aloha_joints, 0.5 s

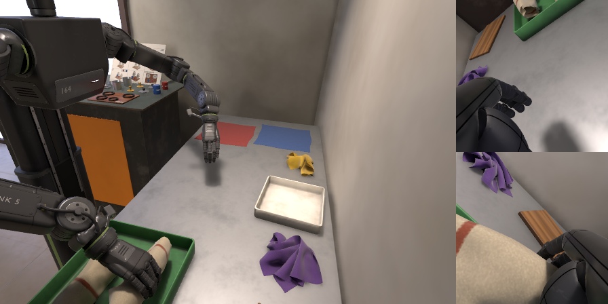R joints 54 69 -93 100 8 -30 83, 506 -350 875, 16 0 -99, 99 3 16, 40, tips 8 9 104, 17 64 105, -1 59 111, -12 63 102, -23 66 91. L joints 49 54 -71 101 80 -49 -31, 467 167 912, -1 5 -100, -35 94 5, 81, tips 13 11 103, 18 -89 104, 4 -90 105, -11 -91 102, -24 -88 86. Torso joints 829. Base. Camera 755 -643 1383, -22 85 -48, 97 26 3
[0.849, 0.934, -1.246, 1.768, 1.398, -0.852, -0.539, 1.00, 0.013, 0.011, 0.103, 0.018, -0.089, 0.104, 0.004, -0.090, 0.105, -0.011, -0.091, 0.102, -0.024, -0.088, 0.086, 0.935, 1.212, -1.632, 1.744, 0.142, -0.519, 1.446, 0.49, 0.008, 0.009, 0.104, 0.017, 0.064, 0.105, -0.001, 0.059, 0.111, -0.012, 0.063, 0.102, -0.023, 0.066, 0.091, 0.829, 0.000, 0.000, 0.000]

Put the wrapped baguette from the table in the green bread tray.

[0.847, 0.933, -1.247, 1.765, 1.397, -0.849, -0.541, 1.00, 0.013, 0.011, 0.103, 0.017, -0.090, 0.104, 0.004, -0.090, 0.105, -0.011, -0.090, 0.102, -0.024, -0.088, 0.086, 0.701, 1.160, -1.514, 1.655, -0.285, -0.521, 1.799, 0.31, 0.015, 0.041, 0.097, 0.017, 0.061, 0.105, 0.005, 0.033, 0.101, -0.010, 0.061, 0.101, -0.023, 0.065, 0.092, 0.830, 0.000, 0.000, 0.000]
